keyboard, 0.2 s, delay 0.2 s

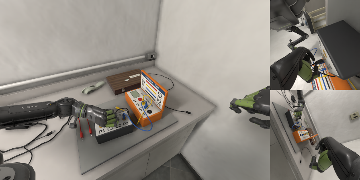R 307 248 193, 4 87 49, -79 -27 55, 14, tips 17 27 106, 17 68 108, 6 44 74, -10 40 66, -21 39 60. L -85 419 327, 76 35 54, -59 3 81, 9, tips 17 -30 106, 17 -65 108, 7 -43 73, -10 -40 63, -21 -39 57. Base. Camera 1439, 0 63 78, 100 0 0

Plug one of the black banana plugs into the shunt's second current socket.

L> d1 f1 x8 thumb 0 -2 0 index 0 3 0 ring 0 0 1
